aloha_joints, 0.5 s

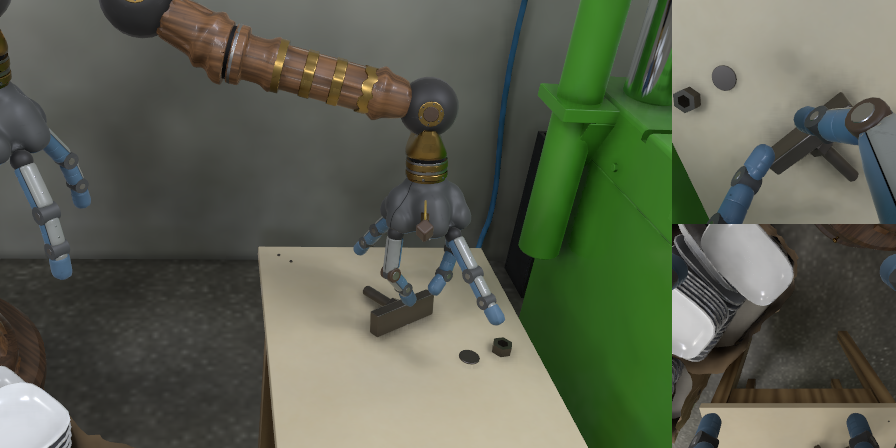R joints 31 47 -92 115 49 -106 -12, 496 16 255, 0 0 -100, 0 100 0, 195, tips 0 -110 179, 109 0 179, 0 109 179, -109 0 179. L joints 4 46 45 43 -23 -74 40, 816 488 87, 17 -4 -98, -25 -97 0, 32, tips 0 26 179, 144 0 160, 0 -26 179, -146 0 158. Torso joints 332. Camera 1244 -397 759, -48 71 -51, 79 60 9
[0.071, 0.801, 0.791, 0.758, -0.406, -1.294, 0.697, 0.16, 0.000, 0.026, 0.179, 0.144, 0.000, 0.160, 0.000, -0.026, 0.179, -0.146, 0.000, 0.158, 0.546, 0.821, -1.598, 2.008, 0.859, -1.844, -0.201, 1.00, 0.000, -0.110, 0.179, 0.109, 0.000, 0.179, 0.000, 0.109, 0.179, -0.109, 0.000, 0.179, 0.332]

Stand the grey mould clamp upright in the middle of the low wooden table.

[0.045, 0.733, 0.774, 0.875, -0.444, -1.413, 0.693, 0.18, 0.000, 0.027, 0.179, 0.147, 0.000, 0.157, 0.000, -0.028, 0.179, -0.146, 0.000, 0.158, 0.546, 0.821, -1.598, 2.008, 0.859, -1.844, -0.201, 1.00, 0.000, -0.110, 0.179, 0.109, 0.000, 0.179, 0.000, 0.109, 0.179, -0.109, 0.000, 0.179, 0.332]
